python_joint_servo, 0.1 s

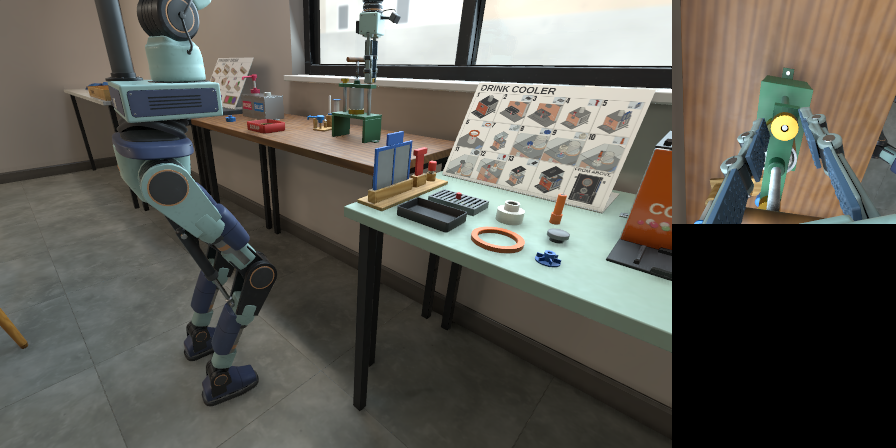R joints -17 49 -42 70 -148 -72 -147, 634 -58 999, 1 0 -100, -84 -54 -1, 38. Torso joints 362. Base. Camera -204 -1029 1036, 53 74 -42, 81 -58 0
arm.servo_j([-0.302, 0.848, -0.730, 1.224, -2.584, -1.257, -2.562])
arm.gripper.move(0.038)
torso.move(0.362)
base.move(0.000, 0.000, 0.000)

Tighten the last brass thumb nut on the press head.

arm.servo_j([-0.297, 0.846, -0.722, 1.221, -2.590, -1.257, -2.596])
